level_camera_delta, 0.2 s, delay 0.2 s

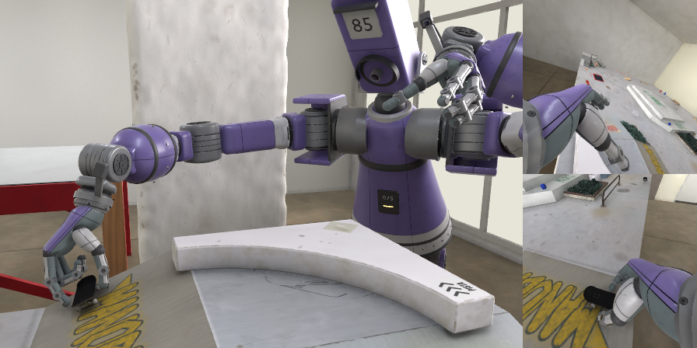R -291 319 668, 42 85 -33, -90 34 -27, 30, tips 15 16 124, 15 78 125, 6 43 75, -10 40 66. L 219 17 625, -79 53 -33, -36 4 93, 96, tips 15 12 123, 21 -106 124, 4 -106 125, -13 -107 122. Camera 366, 0 19 98, 100 0 0

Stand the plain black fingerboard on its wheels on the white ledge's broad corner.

R500500500500500500492t500508500i500493500m500500499r501500500
